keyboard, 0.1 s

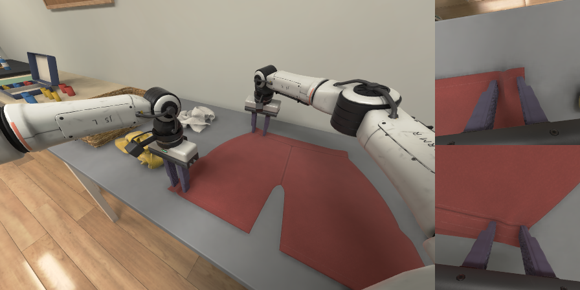R 193 385 615, 12 97 21, -87 0 49, 40. L -114 388 311, 0 100 0, -87 0 49, 33. Base. Head -20 37. Camera 1183, 0 60 80, 100 0 0

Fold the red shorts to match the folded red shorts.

R> d1 x8 L> d1 x4
